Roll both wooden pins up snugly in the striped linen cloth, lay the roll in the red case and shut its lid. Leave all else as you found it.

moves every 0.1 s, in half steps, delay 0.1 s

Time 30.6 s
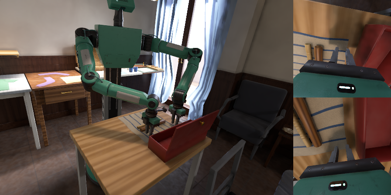C522 R516640451499600500564500423024e426568469 L563640490500600500564500424024e592528557

hold
R497520501 L496518499
R497540501e514520519 L494536498
R499542502 L497538498
R499532502 L497530498
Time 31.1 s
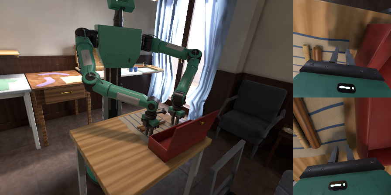C522 R516646451499600500564501423024e427571471 L562646490500600500564500424024e591532555

R496522502 L497520501
R496516502 L496514502
L498514503
hold
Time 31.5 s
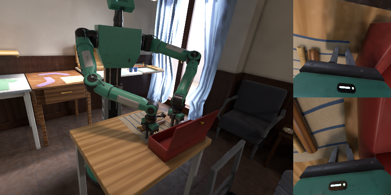C522 R516649451500600500564500423024e428572473 L562648490500600500564500424023e590533554

hold
R496506502500500500492 L496510507500498500492
R494506506 L494504508
R493506507502500501492 L494504508501500498493
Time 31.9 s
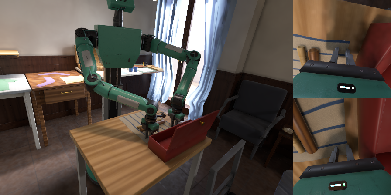C522 R516649451500600499564500423017e428572472 L562648490500600500565500424015e590533554

R490506508502500501493 L493504510
R490506508 L493504510500500500497
R490506508500500500497 L493504510
R490506508 L493504510500500500497
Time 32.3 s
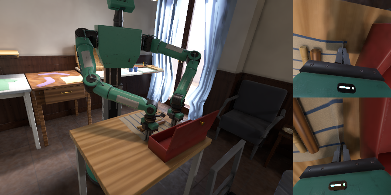C522 R515649452500600500564500423002e426573472 L561648491500600500565500424002e590533555

R488506507500500500497 L493504510
hold
hold
L497504505
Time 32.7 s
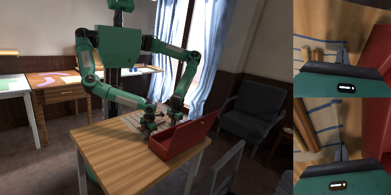C522 R514649453501600499564499423002e425573472 L561648492500600499565499424002e591533555

hold
hold
hold
R495500504 L497500505
R492478504 L496478507
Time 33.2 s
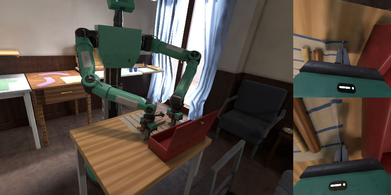C522 R514649453500600499564499423002e425573472 L561648492500600499565499424002e591533555

R490450508 L493452510e509470508
R483430518 L484432516
R474426528 L476426529
R463434540 L467434543
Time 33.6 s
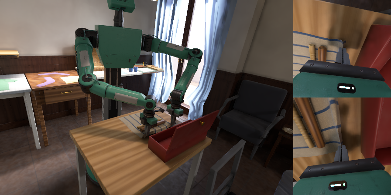C522 R512639456500600499564499423002e418570467 L558638494500600499565500424002e594525560

R457446550 L459448550
R449466558e456512494 L453466555
R444486561 L448484559
R444510561 L447508561e505522518
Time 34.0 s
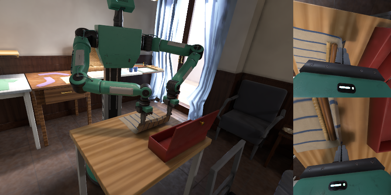C522 R502629467501600500564499423002e407572465 L549628506500600499565499424002e597522566

R449530558 L451530559e499542512
R460550545 L462548546
R472560532 L473556533
R486554514 L486550514
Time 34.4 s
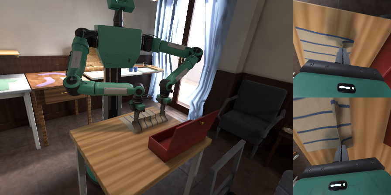C522 R493636478500600500564500423002e400578468 L540636517500600500565500424002e596530568

R495538504 L495536504
R498516499 L499518502
R497504501
hold
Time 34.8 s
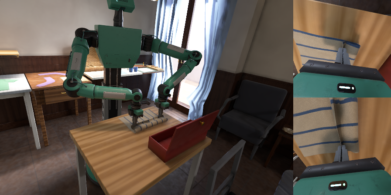C522 R492644479500600500564500423002e400580469 L539643517500600500565500424002e595534567

hold
R497498501500500500510 L497498501500500500510
hold
hold
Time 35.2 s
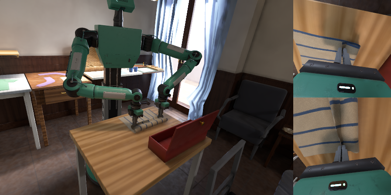C522 R492644479500600500564500423012e400580469 L539642518500600500565500424012e595534567

hold
R496496502 L496494502
R493478507 L494476506
R488460514 L488460514
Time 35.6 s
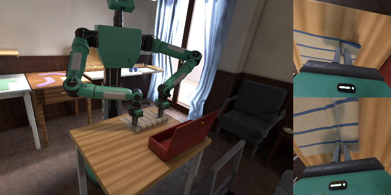C522 R492643479500600500564500423012e399579469 L539642518500600500565500424012e596533568

R473456533 L472456532
R458462549 L455462552e505490511
R444484561 L444484566e499506502
R439506570 L437506569
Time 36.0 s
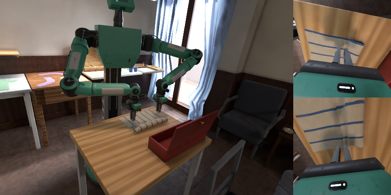C522 R485634487501600500564499423012e393579468 L532633526500600499565500424012e597531571

R438518571e458526523 L434516574
R440516571 L437516573
R444516566 L443514568
R454512554 L452512557
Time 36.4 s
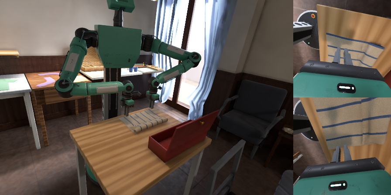C522 R472638503501600500564500423012e383584473 L519637542500600500565500424012e595541570

R473508533 L471506533
R491502511 Le500512507
R497500501 L497500501
L499500502
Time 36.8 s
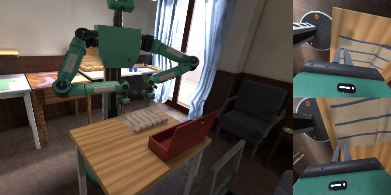C522 R467639509500600500564500423012e381586474 L514638548500600500565500424012e594545571

hold
hold
hold
R501500503 L501500503
hold
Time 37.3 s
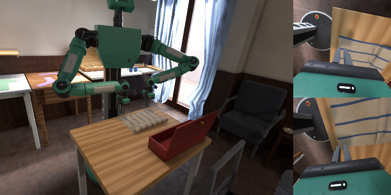C522 R467639509500600500564500423012e382586474 L514638548500600500565500424012e594545571

hold
R497498501
hold
R497510501500500500512 L498510499500500500512
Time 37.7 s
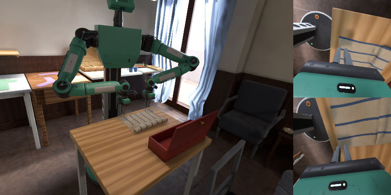C522 R468639509500600500564500423012e382586474 L514638548500600500565500424012e594545571

R496532499 L501532496
R497542498 L503542495
R498538499 L502538497
R500528500 L500528500
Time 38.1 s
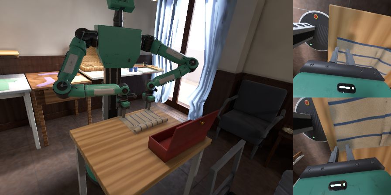C522 R467647508500600500564500423024e381587476 L515646547500600500565500424024e593549571

R497520501 L496520502e494508491
R496512502 L497512501
hold
hold
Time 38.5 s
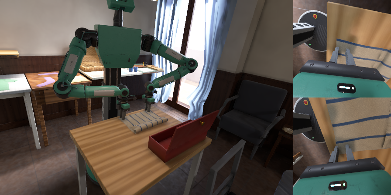C522 R467649508500600500564500423024e381588476 L515648547500600500565500424024e592549570

hold
R498508499500502500492 L501506498498500499492
R501506498 L502506497
R503506495500500500493 L504506493500498500492
R504504493 L507506493500498500493
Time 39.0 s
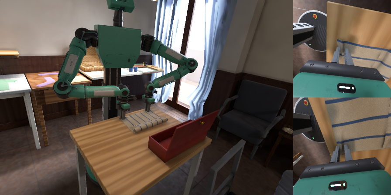C522 R468649508500600500564500423009e381588476 L515648546500600500565500424012e592549570

R503504492498500499497 L506506494498500499495
R503504495 L506506494498500499497
R503504495500500500497 L506506494498500499497
R503504495 L506506494
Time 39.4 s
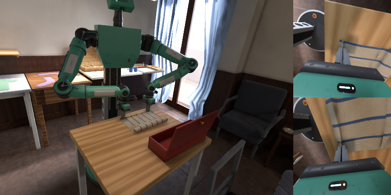C522 R469649507500600500564500423002e382587476 L516648545500600500565500424002e592549570

hold
R499504497
hold
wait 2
R501476498 L504478498501500498500
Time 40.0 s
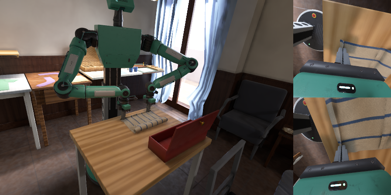C522 R469649506500600500564500423002e382587475 L516648544500600500565500424002e592548570

R503446495 L508448496
R508424488 L508426491e517452507
R512416486 L513418487e517442507
R520414477 L519418479e518438509
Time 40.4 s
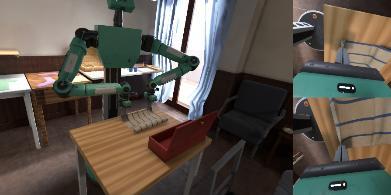C522 R471637504500600500564500423002e384583471 L518637542500600500565500424002e596539572

R526420469 L526422469
R531430461 L531432461
R537436452e536472478 L537436455
R542444449e539472481 L543446450
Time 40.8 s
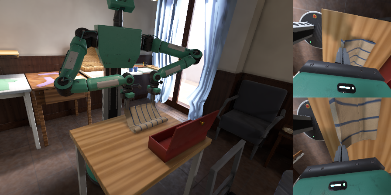C522 R477620496500600500564500423002e391576466 L525620535500600500565500424002e599527576

R546454446e541470482 L547454445
R547464440e540470483 L549464441
R551474435e541472486 L551476438
R553488435e543476490 L552488434
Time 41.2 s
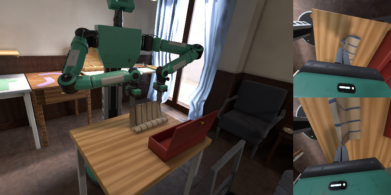C522 R488611483500600500564501423002e400570462 L536611522500600500565500424002e600520577

R555498433e542478495 L552498434
R553510435e543484500 L552510436
R551522435 L551522438
R547536440 L546534442
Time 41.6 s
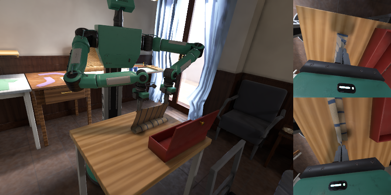C522 R501612468499600501564501423002e410566462 L548612507500600500565501424002e599519573

R544546445 L544544445
R539558449 L538556451
R535568456 L532564459e485526458
R525576466 L524570468e481532456
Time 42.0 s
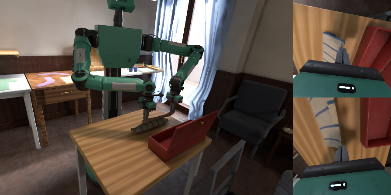C522 R511623456499600501564501423002e419566464 L558623496499600500565501424002e596524565

R518582476 L517576475
R509584487 L508578488
R499578497 L500574500
R493562507 L493558507
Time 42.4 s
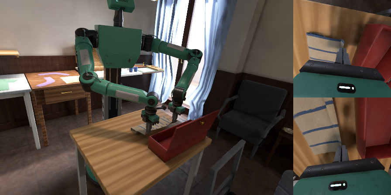C522 R515641451500600500564501423002e425570470 L561641491500600500565500424002e592534560

R488540511 L489538509
R490520508 L491516506
hold
L498498503
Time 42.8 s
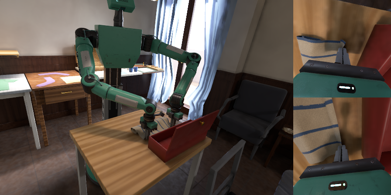C522 R513649453500600500564500423002e424573471 L560648492500600500565500424002e591537559

hold
R499498502500500500512 L499500502500500500511
L497498501
hold
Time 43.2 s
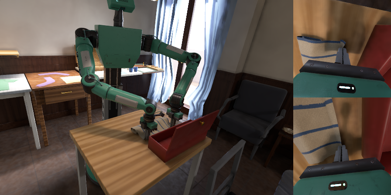C522 R514649453500600500564500423014e425573471 L560648492500600500565500424002e592537559

hold
hold
hold
R497492501 L499494502
